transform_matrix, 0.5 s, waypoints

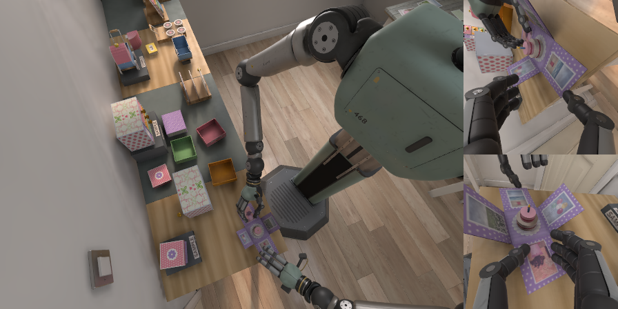R 415 -60 25, 52 60 -61, 85 -43 30, 34, tips 0 -27 145, 23 25 147, 0 25 147, -23 25 147. L 463 115 46, 26 -80 -54, -16 52 -84, 73, tips 0 46 144, 23 -44 146, 0 -44 146, -23 -44 147. Base. Camera 545 -3 1003, -22 -32 -92, -81 58 -1
right matrix: 0.089 0.851 0.517 0.415 0.676 -0.433 0.597 -0.060 0.732 0.297 -0.613 0.025; gripper: 0.034; thumb: 0.000 -0.027 0.145; index: 0.023 0.025 0.147; middle: 0.000 0.025 0.147; ring: -0.023 0.025 0.147
left matrix: -0.952 -0.164 0.258 0.463 -0.305 0.520 -0.798 0.115 -0.003 -0.839 -0.545 0.046; gripper: 0.073; thumb: 0.000 0.046 0.144; index: 0.023 -0.044 0.146; middle: 0.000 -0.044 0.146; ring: -0.023 -0.044 0.147
base: 0.000 0.000 0.000

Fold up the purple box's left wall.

right matrix: 0.098 0.857 0.507 0.415 0.676 -0.431 0.598 -0.061 0.731 0.284 -0.621 0.017; gripper: 0.035; thumb: 0.000 -0.029 0.146; ring: -0.023 0.026 0.148
left matrix: -0.953 -0.165 0.255 0.462 -0.304 0.516 -0.801 0.107 0.000 -0.841 -0.542 0.057; gripper: 0.061; thumb: 0.000 0.046 0.145; ring: -0.023 -0.044 0.146
